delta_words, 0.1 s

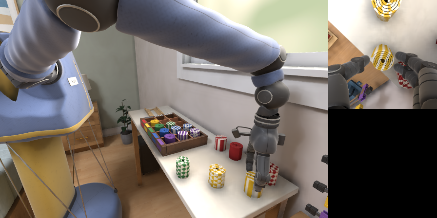R 282 366 406, 0 100 0, 38 0 93, 56, tips 0 -40 177, 15 39 178, -15 38 178. Base. Camera 434, -1 31 95, 100 3 0

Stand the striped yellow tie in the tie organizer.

R right 0 close 10t500505500i500495500m500495500 B500500500
